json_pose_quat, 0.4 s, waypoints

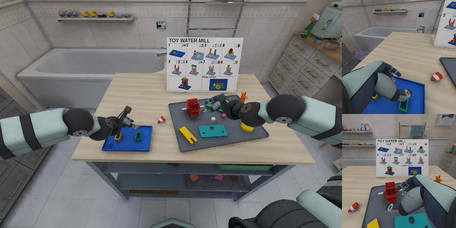R 484 -271 152, 47 57 -67, 77 -64 -1, 27, tips 12 12 104, 13 67 106, 6 36 62, -9 34 55. L 542 22 76, 12 -65 -75, -90 -39 19, 28, tips 13 -11 104, 12 -67 105, 5 -37 62, -9 -34 56. Base. Head -16 47. Camera 130 -23 551, 65 -19 -73, -28 -96 0
{"right": {"position": [0.484, -0.271, 0.152], "rotation": [0.176, -0.829, -0.387, -0.364], "gripper": 0.027, "thumb": [0.012, 0.012, 0.104], "index": [0.013, 0.067, 0.106], "middle": [0.006, 0.036, 0.062], "ring": [-0.009, 0.034, 0.055]}, "left": {"position": [0.542, 0.022, 0.076], "rotation": [0.265, 0.799, -0.486, 0.236], "gripper": 0.028, "thumb": [0.013, -0.011, 0.104], "index": [0.012, -0.067, 0.105], "middle": [0.005, -0.037, 0.062], "ring": [-0.009, -0.034, 0.056]}, "base": [0.000, 0.000, 0.000], "head": [-0.282, 0.821]}

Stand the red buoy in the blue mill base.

{"right": {"rotation": [0.176, -0.828, -0.388, -0.363], "thumb": [0.013, 0.012, 0.104]}, "left": {"position": [0.590, -0.088, 0.055], "rotation": [0.290, 0.784, -0.513, 0.197], "ring": [-0.009, -0.034, 0.055]}}
